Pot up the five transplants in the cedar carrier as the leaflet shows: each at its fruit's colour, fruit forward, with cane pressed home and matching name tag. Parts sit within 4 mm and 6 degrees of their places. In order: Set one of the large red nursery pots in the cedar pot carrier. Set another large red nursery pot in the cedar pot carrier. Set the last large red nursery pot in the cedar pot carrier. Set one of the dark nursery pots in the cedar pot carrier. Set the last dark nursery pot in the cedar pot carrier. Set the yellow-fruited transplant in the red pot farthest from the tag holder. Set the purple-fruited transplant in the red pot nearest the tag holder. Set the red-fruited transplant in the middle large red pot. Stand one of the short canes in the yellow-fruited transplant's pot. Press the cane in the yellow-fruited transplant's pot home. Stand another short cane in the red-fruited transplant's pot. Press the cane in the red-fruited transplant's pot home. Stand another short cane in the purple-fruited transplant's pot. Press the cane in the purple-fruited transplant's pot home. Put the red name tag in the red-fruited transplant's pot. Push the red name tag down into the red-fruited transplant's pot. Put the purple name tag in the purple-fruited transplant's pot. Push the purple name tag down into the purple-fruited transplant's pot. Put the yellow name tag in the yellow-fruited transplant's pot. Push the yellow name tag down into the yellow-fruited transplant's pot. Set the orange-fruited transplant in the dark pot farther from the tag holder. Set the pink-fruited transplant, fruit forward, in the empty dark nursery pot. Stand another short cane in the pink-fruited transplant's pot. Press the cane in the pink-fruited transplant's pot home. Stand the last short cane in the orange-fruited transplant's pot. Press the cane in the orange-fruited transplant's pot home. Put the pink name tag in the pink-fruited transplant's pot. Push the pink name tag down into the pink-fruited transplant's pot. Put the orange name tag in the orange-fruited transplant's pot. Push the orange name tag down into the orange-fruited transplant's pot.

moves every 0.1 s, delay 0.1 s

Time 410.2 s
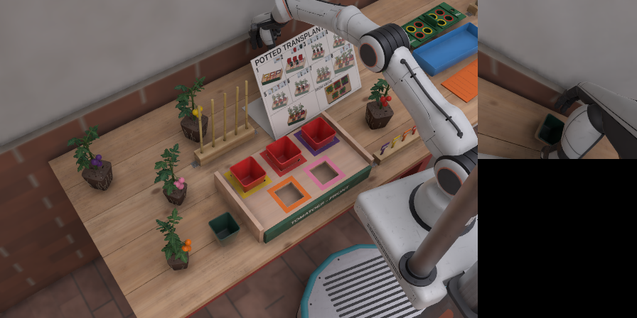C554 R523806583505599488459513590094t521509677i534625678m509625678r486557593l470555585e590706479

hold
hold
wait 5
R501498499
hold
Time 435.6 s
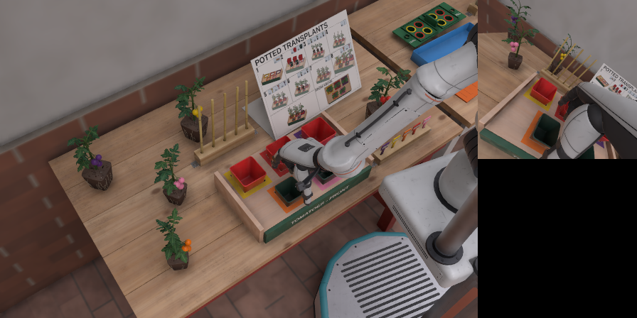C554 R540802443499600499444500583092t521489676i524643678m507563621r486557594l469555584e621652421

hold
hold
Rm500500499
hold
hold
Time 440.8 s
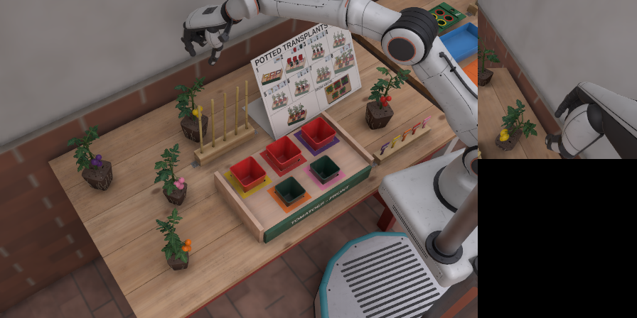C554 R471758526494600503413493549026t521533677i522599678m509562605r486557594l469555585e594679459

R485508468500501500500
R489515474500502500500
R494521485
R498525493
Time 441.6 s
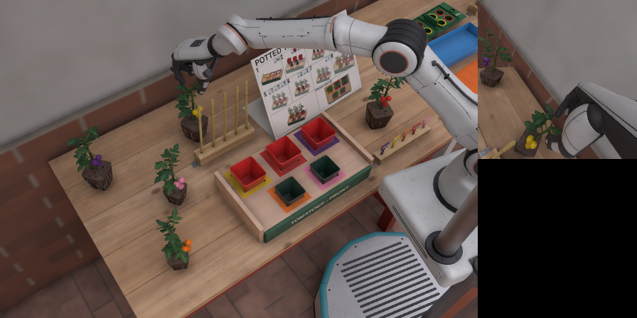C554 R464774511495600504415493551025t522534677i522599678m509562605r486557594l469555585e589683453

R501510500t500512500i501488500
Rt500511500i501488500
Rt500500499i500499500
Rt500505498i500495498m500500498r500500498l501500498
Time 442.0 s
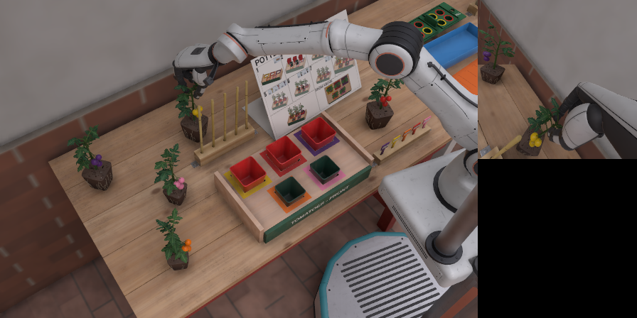C554 R464780511494600504415493551003t522549677i522586678m509562605r486557594l469555585e587684454

Rt500504500i501496500m499500500r500500501l501500500
Rt500502501i500498501m500500501r500500501
Rt500502501i500498501m500500501
Rt499504500i500495500
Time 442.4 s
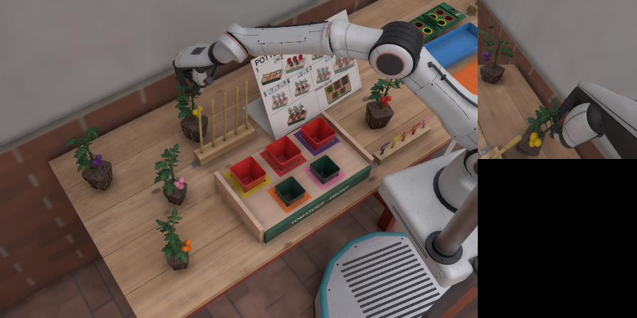C554 R464780511494600504415493551000t522553677i523582678m509562605r486557594l470555585e588684454

Rt500505500i501494500
Rt500501499i500498499
R502499499t501505498i501495498m500500499r500500499l500500499
Rt501509497i502492497m500500495r500500496l500500496
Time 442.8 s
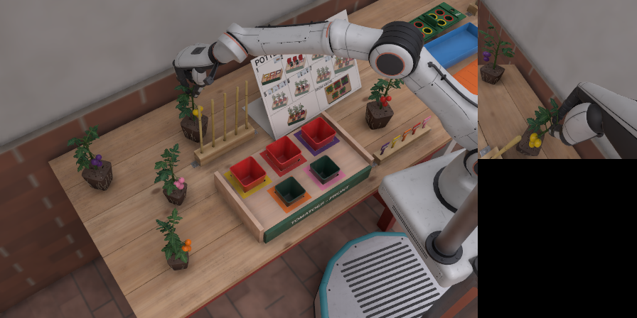C554 R464780511494600504415493552000t521554677i523579679m509562606r486557594l470555585e588684454

Rt500507498i501493498l501500496
Rt500504499i500496499m500500495r500500496l501501496
Rm500500496r500500496l501501496
Rm500500496r500501496
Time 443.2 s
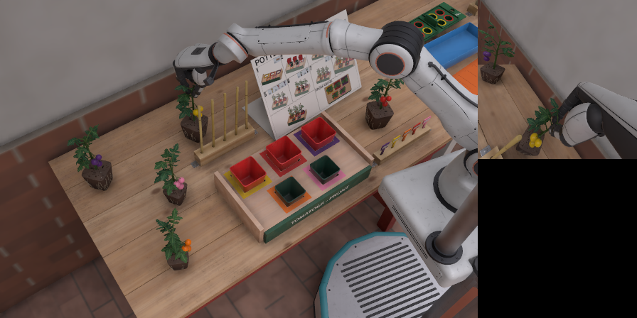C554 R464780511494600504415493552000t522555676i523579678m509562600r486557590l470556581e588684454

Rm500500496l500501498
Rr499502498
hold
R501497499
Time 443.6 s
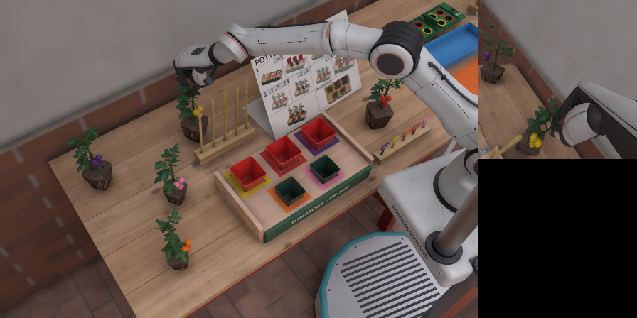C554 R464780511494600504415493551000t521555677i523579679m509562596r486558586l470557577e588684454

R501494499
R502490500
R502484500i501495498l500500499
R503478501500501501500t501506498i501494498m500501499r500501498
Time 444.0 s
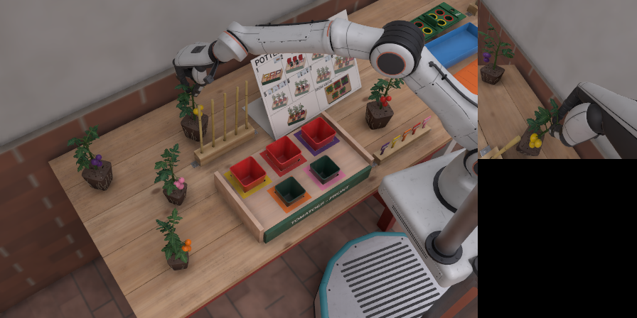C554 R464778511494600504415493552000t521555677i523579679m509562595r486559585l470557577e588684454

R503471501t501507498i501493498m500501497r500501497l500501498
R505464502500502500500t501508497m500501496r500501497l501501497
R505457502t501509497i501492497r500501497
R506452503500503499500t501510497i501491497m500500497r500501497l500501498
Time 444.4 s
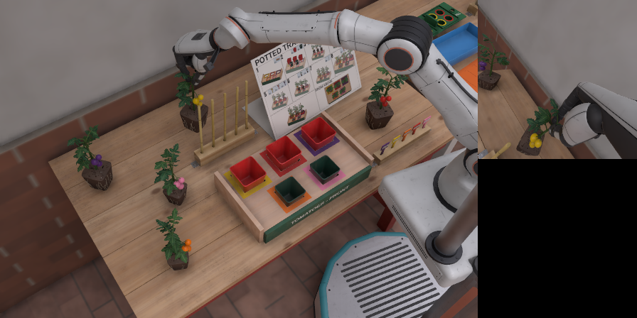C554 R465765512493600504416492554000t522555676i523578678m509564592r486560582l469558574e591680453

R507450504500503499500
R508447504500503500500r499501499
R509446503500504500500
R511446502500504499500
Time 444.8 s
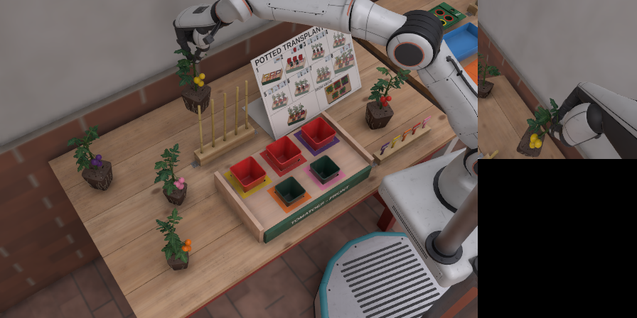C554 R468743514494600504418492557000t522555676i523578678m509564590r486561580l469559573e595675451

R513446499500504499500
R516450496500504499500
R519453492500504500500
R523459487500505500500
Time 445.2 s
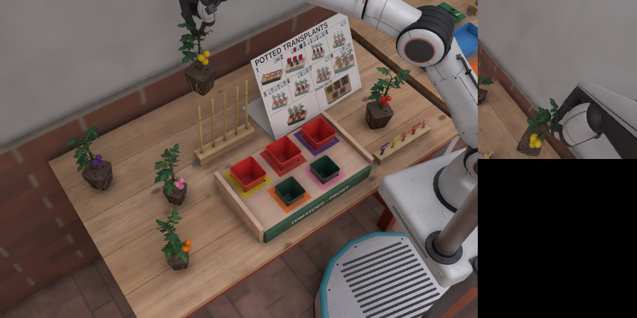C554 R473721513494600504422493562000t522555676i523578678m509564590r485561580l469559573e598671449

R528465482500505499500
R531473477500504499500
R533481472500504499500
R535491468500504499500
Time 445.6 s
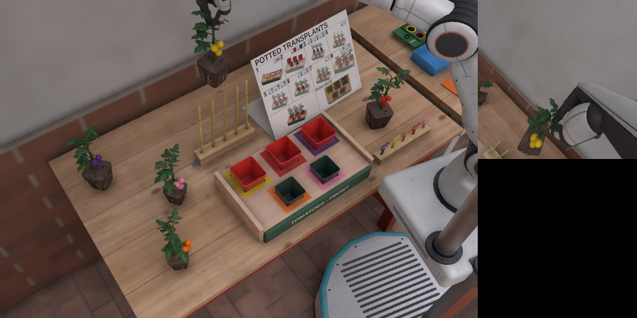C554 R485708505493600505427492568000t522555676i523578678m509564590r485561580l469559573e609661443

R535499465499504498500
R533508463499504498500
R529516463500505498500
R525524463500505498500
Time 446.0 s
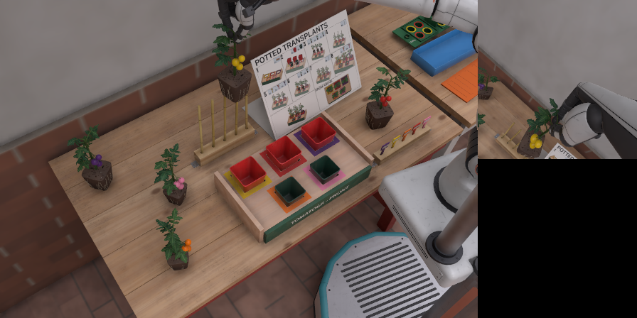C554 R499709491494600505432492573000t521555676i523578678m509564590r485561580l469559573e625651433

R520529464499504499500
R515535466499504499500
R511539467499504499500
R507540470499503499500
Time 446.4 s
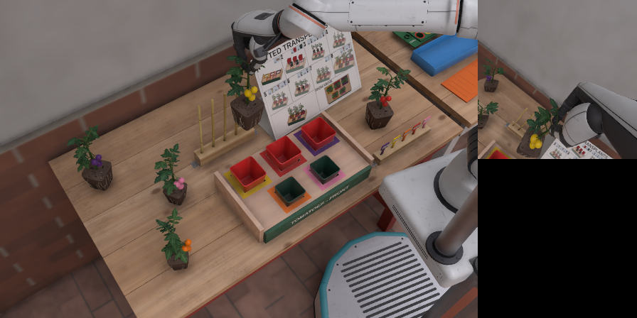C554 R507723476494600506437492577000t521555676i523578678m509564590r485561580l469559573e635648427

R504539473499503499500
R503537476499503499500
R502534479499503499500
R502528483
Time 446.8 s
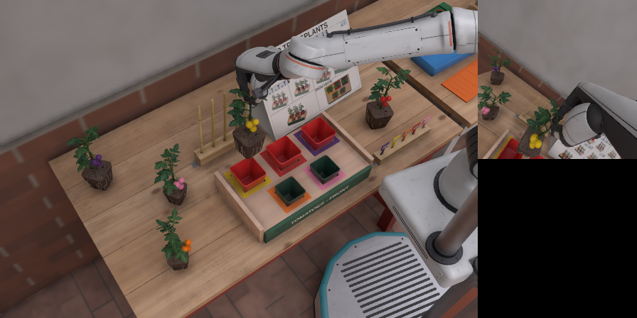C554 R508738465495600506441493580000t521555676i523578678m509564590r485561580l469559573e634648425

R501521486500502500500
R501515490
R501510493
R502505497
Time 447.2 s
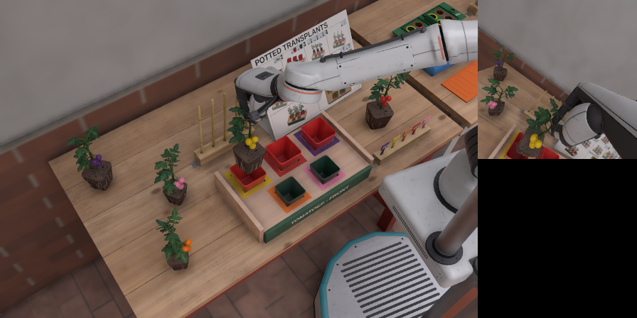C554 R508749459496600506443493582000t521555676i523578678m509564590r485561580l469559573e630649424

R502502498
R501500499
hold
R501498500500501500500
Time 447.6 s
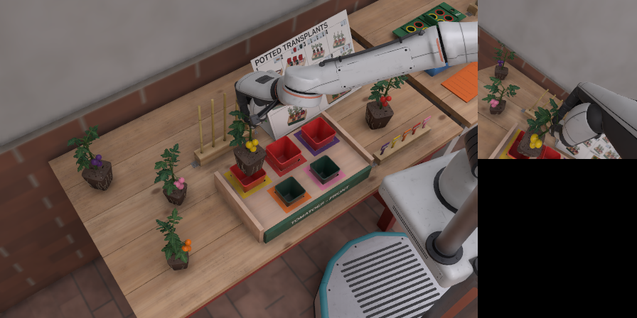C554 R509751458496600506443493582000t521555676i523578678m509564590r485561580l469559573e630649424

hold
hold
hold
hold
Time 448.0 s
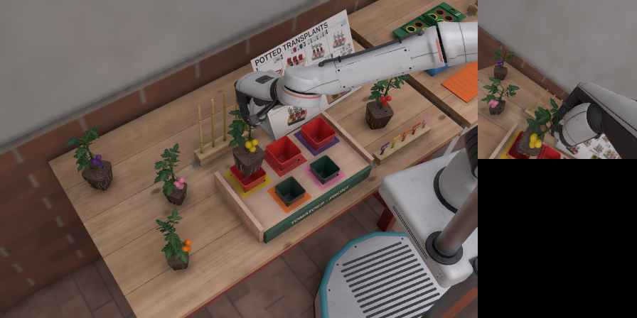C554 R509751458496600506444493583000t521555676i523578678m509564590r485561580l469559573e630649424

R501508500500501500500
R501517499500502500500
R501521499500503500500
R501520499500503501500
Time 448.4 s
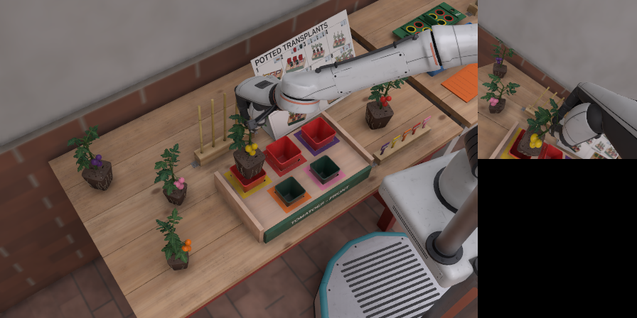C554 R509756458497600506446493584000t521555676i523578678m509564590r485561580l469559573e627650424

R502520499500503501500
R502521499500502500500
R501521500500501500500
R501520500500501500500
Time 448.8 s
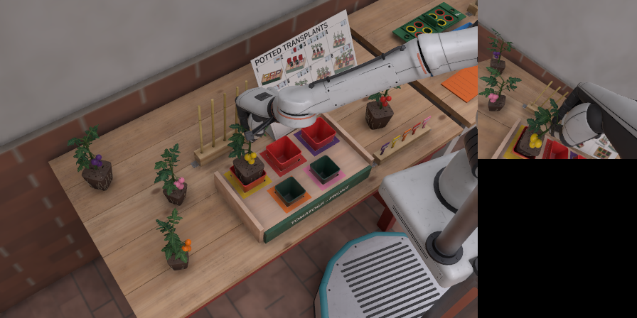C554 R509764457496600506449493586000t521555676i523578678m509564590r485561580l469559573e623651424

R501517500
R502513500
R502506500
Rt502510497r500501499
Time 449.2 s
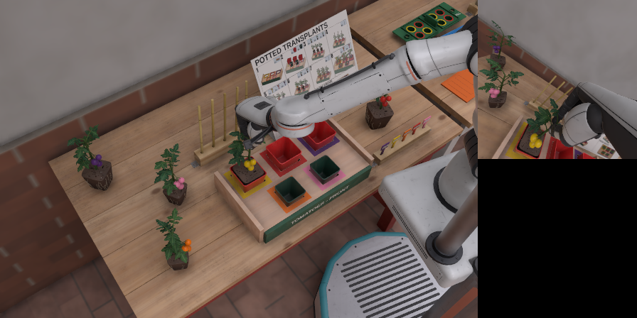C554 R509773457497600506450493586000t521555676i523578678m509564590r485561580l469559573e618653424

hold
hold
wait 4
R501499501
hold
